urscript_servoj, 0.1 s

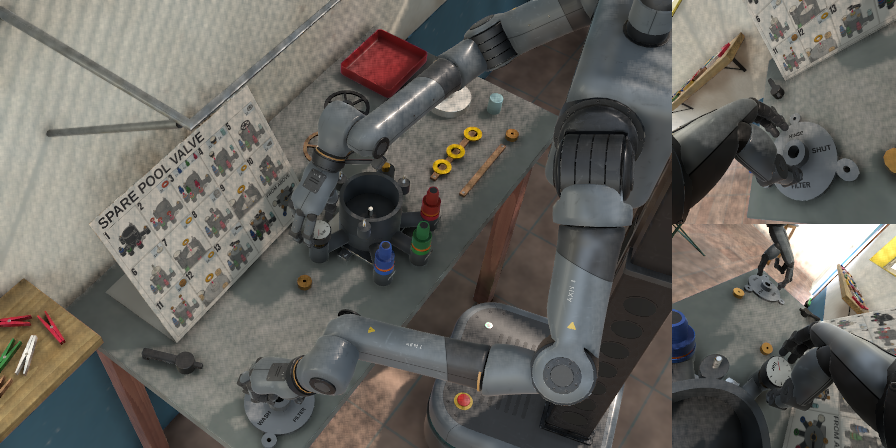R joints 47 8 -63 77 49 -54 -8, 511 183 96, 0 -2 -100, 26 97 -2, 56, tips 17 10 123, 27 83 125, 6 81 125, -13 42 59. L joints -18 45 4 98 44 -44 4, 452 513 49, 0 -1 -100, -100 -9 0, 62, tips 17 -8 123, 27 -86 125, 6 -86 125, -13 -40 67. Torso joints 769. Camera 126 1063 1407, 22 -55 -80, -93 -37 0
servoj([0.8116, 0.1373, -1.0919, 1.3413, 0.8619, -0.9374, -0.1478]) # right
rq_move(107) # right
set_thumb([0.017, 0.010, 0.123]) # right
set_index([0.027, 0.083, 0.125]) # right
set_middle([0.006, 0.081, 0.125]) # right
set_ring([-0.013, 0.042, 0.059]) # right
servoj([-0.3094, 0.7874, 0.0623, 1.7120, 0.7624, -0.7706, 0.0704]) # left
rq_move(91) # left
set_thumb([0.017, -0.008, 0.123]) # left
set_index([0.027, -0.086, 0.125]) # left
set_middle([0.006, -0.086, 0.125]) # left
set_ring([-0.013, -0.040, 0.067]) # left
set_torso([0.769])

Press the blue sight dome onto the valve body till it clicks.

servoj([0.7741, 0.2148, -1.0622, 1.5175, 0.7831, -1.0205, -0.0126]) # right
rq_move(97) # right
set_thumb([0.017, 0.009, 0.123]) # right
set_index([0.027, 0.085, 0.125]) # right
set_middle([0.006, 0.084, 0.125]) # right
set_ring([-0.013, 0.040, 0.065]) # right
servoj([-0.3116, 0.7866, 0.0630, 1.7164, 0.7590, -0.7717, 0.0730]) # left
set_thumb([0.017, -0.007, 0.124]) # left
